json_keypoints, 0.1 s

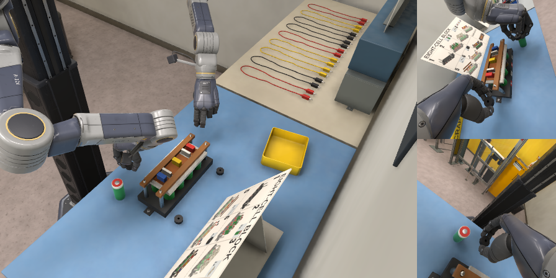R 331 -104 102, 0 -1 -100, -100 -4 0, 17, tips 15 30 124, 24 62 125, 6 63 125, -10 43 56, -22 42 51. L 401 151 126, -1 1 -100, -58 82 1, 17, tips 14 -31 125, 24 -64 126, 6 -62 125, -10 -43 56, -22 -41 51. Base. Camera 829 -519 889, -34 59 -73, 83 55 5
{"right": {"points": [331.2, -103.1, 221.6, 349.6, -103.2, 101.5, 312.3, -104.8, 101.6], "thumb": [15.4, 30.1, 124.2], "index": [24.2, 61.7, 125.4], "middle": [6.3, 63.2, 125.0], "ring": [-9.9, 43.0, 56.1], "little": [-21.7, 41.5, 50.6]}, "left": {"points": [401.4, 149.2, 246.1, 390.1, 165.8, 126.4, 411.4, 135.6, 125.9], "thumb": [14.2, -31.0, 124.5], "index": [24.0, -63.5, 125.5], "middle": [6.2, -62.3, 124.9], "ring": [-9.8, -43.0, 55.8], "little": [-21.7, -41.4, 51.1]}, "base": [0.0, 0.0, 0.000]}

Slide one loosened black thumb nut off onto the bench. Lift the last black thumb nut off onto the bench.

{"right": {"points": [324.8, -103.1, 199.1, 336.3, -103.1, 79.2, 313.6, -103.3, 79.1], "thumb": [17.4, 44.9, 120.1], "index": [22.6, 54.1, 122.7], "middle": [6.3, 56.8, 122.2], "ring": [-10.0, 43.3, 56.1], "little": [-21.4, 41.6, 50.6]}, "left": {"points": [403.3, 162.6, 230.5, 400.2, 174.0, 110.5, 407.3, 153.0, 110.4], "thumb": [17.3, -46.0, 119.5], "index": [22.4, -54.1, 122.6], "middle": [6.1, -57.5, 123.0], "ring": [-9.9, -43.2, 55.6], "little": [-21.2, -40.9, 51.8]}}
